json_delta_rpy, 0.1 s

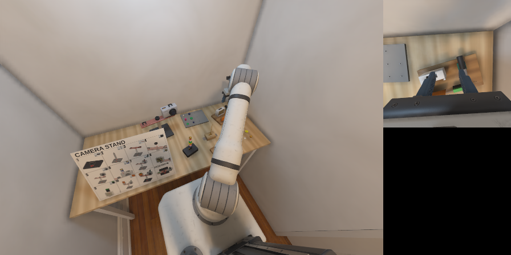R 640 -443 139, 23 2 -97, 0 -100 -2, 50. Base. Camera -5 121 774, 59 -25 -77, -38 -92 0

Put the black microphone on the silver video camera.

{"arm": {"position": {"x": -0.5, "y": -13.1, "z": -13.9}, "rotation": {"roll": -0.1, "pitch": -0.3, "yaw": 3.0}}}
